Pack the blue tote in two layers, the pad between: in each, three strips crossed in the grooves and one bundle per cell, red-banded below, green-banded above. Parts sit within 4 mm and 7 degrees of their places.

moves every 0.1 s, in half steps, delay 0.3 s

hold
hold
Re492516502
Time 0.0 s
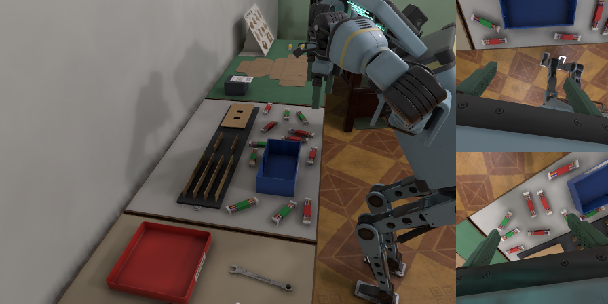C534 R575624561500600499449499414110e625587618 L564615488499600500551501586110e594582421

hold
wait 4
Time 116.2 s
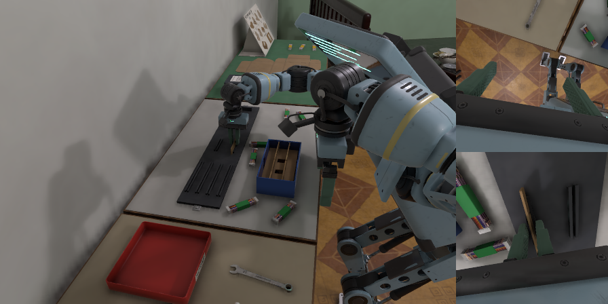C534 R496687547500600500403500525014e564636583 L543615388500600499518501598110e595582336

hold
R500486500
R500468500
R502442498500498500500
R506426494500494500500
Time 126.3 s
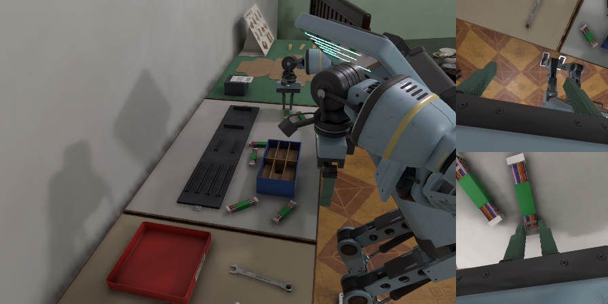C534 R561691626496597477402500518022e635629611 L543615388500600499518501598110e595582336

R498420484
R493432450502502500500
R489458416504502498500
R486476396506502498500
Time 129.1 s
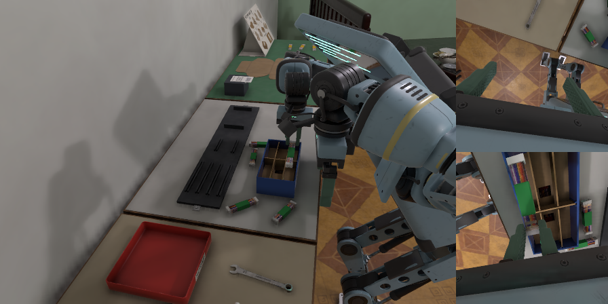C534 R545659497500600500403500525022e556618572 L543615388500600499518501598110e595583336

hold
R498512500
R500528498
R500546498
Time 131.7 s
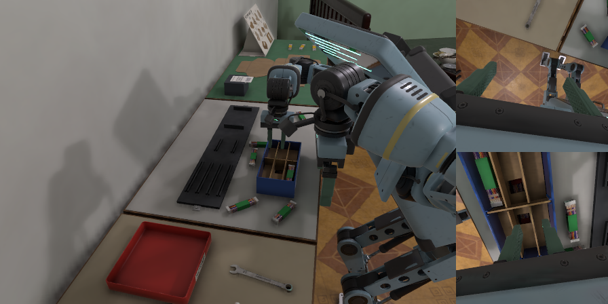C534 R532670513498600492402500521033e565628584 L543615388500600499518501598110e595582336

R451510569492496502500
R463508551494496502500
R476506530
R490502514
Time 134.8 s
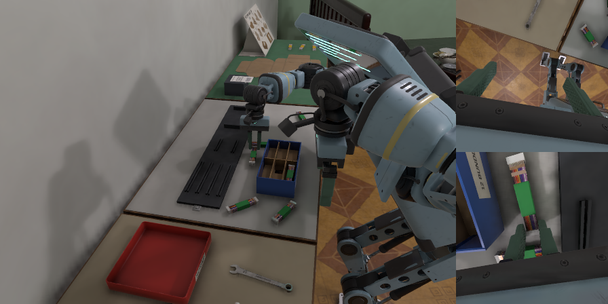C534 R515688538497598482401500516022e578637596 L543615388500600499518501598110e595582336

R537448419510504498500
R543464411512504498500
R545470407512506498500
R545472407512506498500
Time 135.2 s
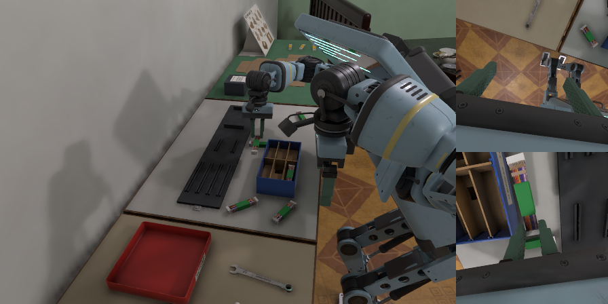C534 R519671531497599485402500518022e574630593 L543615388500600499518501598110e595582336

R543472409512506496500e445464431
R541472415512506496500e451460431
R529480438508504498500
R519488462504502498500
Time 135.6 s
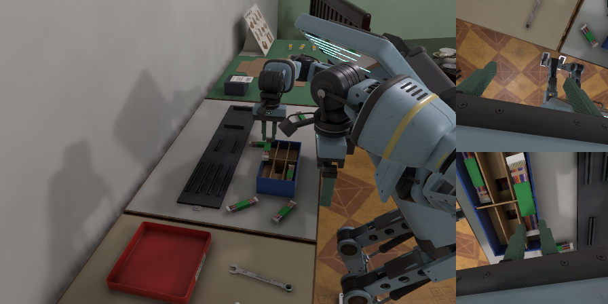C534 R527665515498600492402500522022e564625583 L543615388500600499518501598110e595582336

R508494484
hold
hold
R502512498
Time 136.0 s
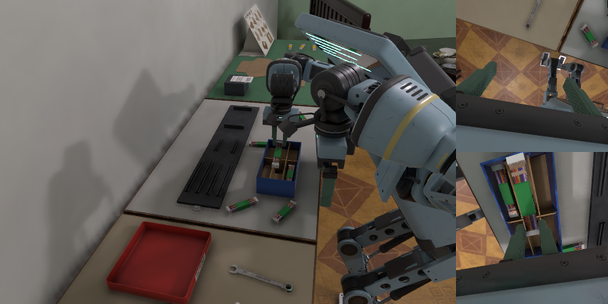C534 R535660499500600500403500525022e556618571 L543615388500600499518501598110e595582336

R502528498
R502548498
R500560500
R500560500
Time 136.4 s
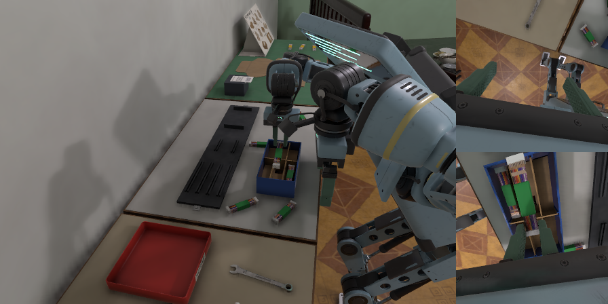C534 R535660497500600500403500525022e555619570 L543615388500600499518501598110e595582336

R500550500
R502536500
R502524502500500500503
hold
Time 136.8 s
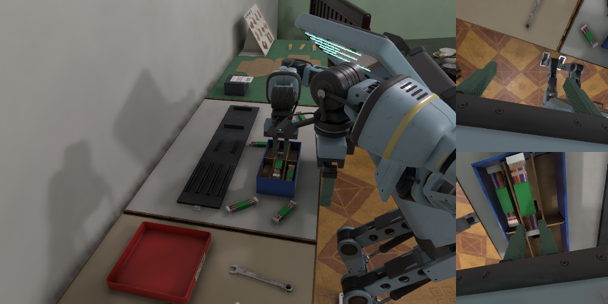C534 R535672497500600500403500525022e555625571 L543615388500600499518501598110e595582336

R500502500
hold
hold
hold
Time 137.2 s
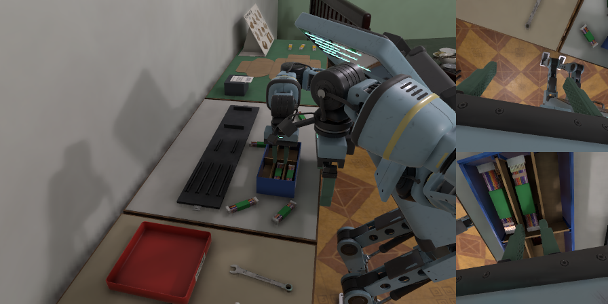C534 R535678497500600500403500525025e555628571 L543615388500600499518501598110e595582336

hold
R500484500
R500468504
R508458532498498502500
R521460564496494502508
R529478588494490500500e565488581
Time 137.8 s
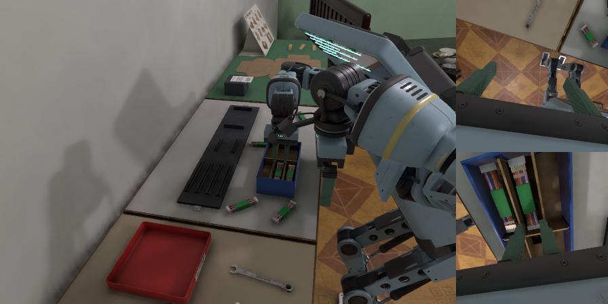C534 R536675497500600500403500525025e555628571 L543615388500600499518501598110e595582336

R534496602494490500500e583500591
R536504607494490500500
R538506607494488500500
R536506607494488500500
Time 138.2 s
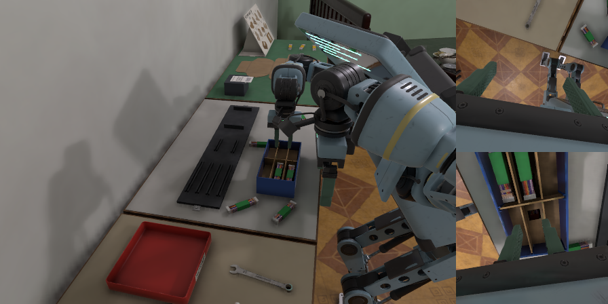C534 R540669512499600497402500520033e564625583 L543615388500600499518501598110e595582336

R536506607494488500500
R536506605494490500500
R536506605496490500500
R536506605496488500500
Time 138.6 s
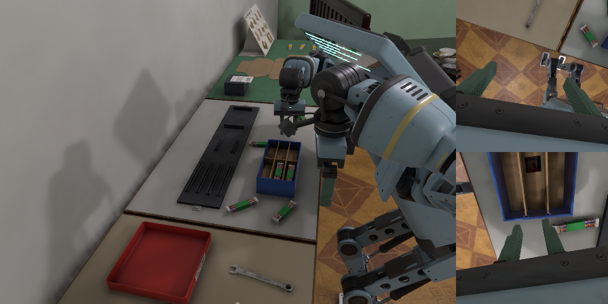C534 R548670535499600492401500512033e587628602 L543615388500600500518501598110e595582336

R536506607494488500500
R536506607494488498500
R536506607494488498500
R536506607494488500500
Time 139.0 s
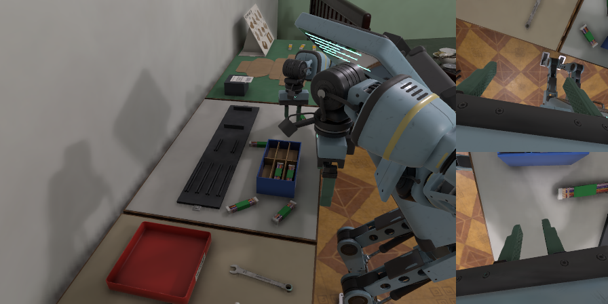C534 R556671558499599488400499503033e613629611 L543615388500600500518500598110e595582336

R536506605494488500500
R534506606496488500500e556496493
R534506606496490498500e542500493
R536506603494490498500e532504496
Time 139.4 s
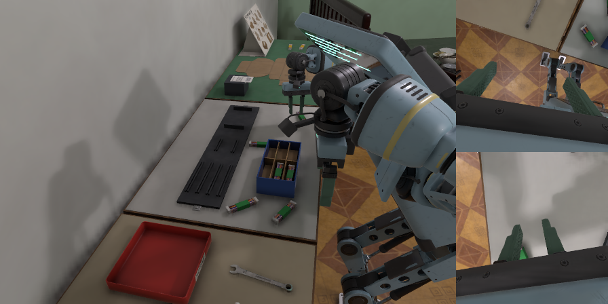C534 R563673582500598482400500495033e635628611 L543615388500600500518501598110e595582336

R533506596494490498500
R525504574498492500500
R515504548500494500500
R506500522
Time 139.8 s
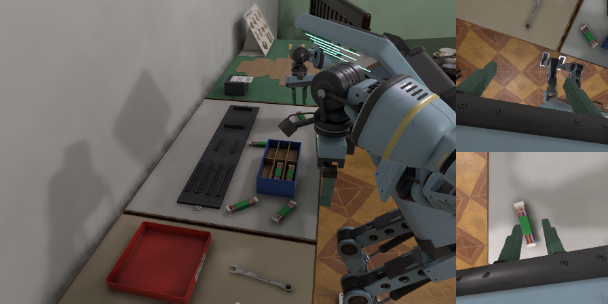C534 R571674604503597478401500487033e645627610 L543615388500600499518501598110e595582336

R500500506
hold
hold
hold
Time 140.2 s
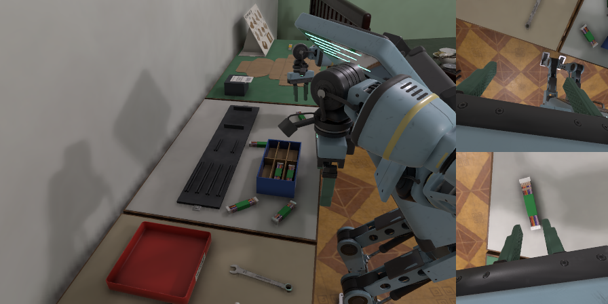C534 R574674613503597477401500484033e647627609 L543615388500600499518501598110e595582336

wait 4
R498508506500500500496
R496520514
R498544516
R500562512
R500560506
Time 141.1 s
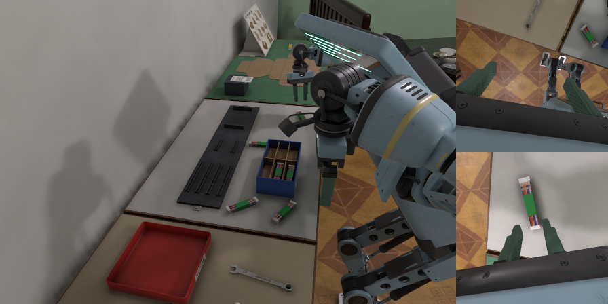C534 R574674613503597477401500484033e647627609 L543615388500600499518501598110e595582336

R500548502
R500534500500500500500
R500524500
hold
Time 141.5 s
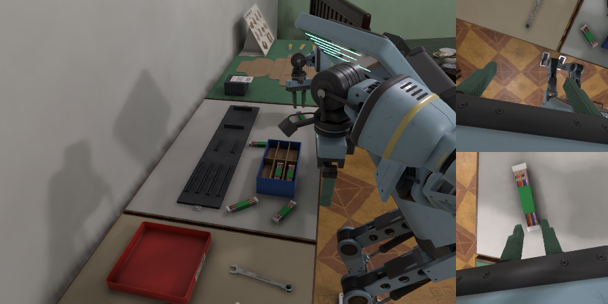C534 R573686616504597477401500484029e646627610 L543615388500600499518501598110e595582336

hold
hold
R500500500500500500491
hold
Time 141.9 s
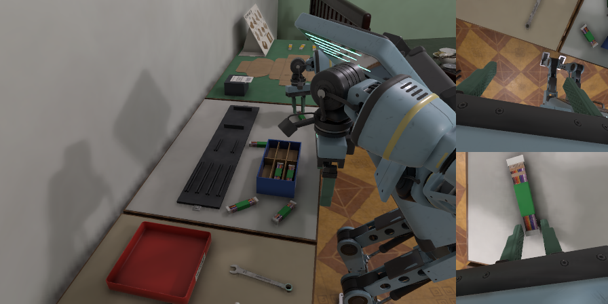C534 R573691616504597477401500484029e645628610 L543615388500600499518501598110e595582336

hold
hold
hold
hold
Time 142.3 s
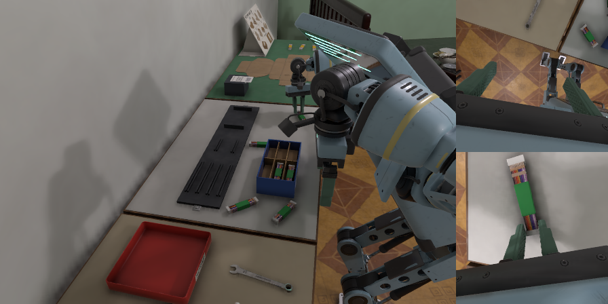C534 R573691616504597477401500484022e645628610 L543615388500600499518501598110e595582336

R500484500
R500464498
R496436492
R492420480500502500500
R477434448504506500500
R465460417506508500500
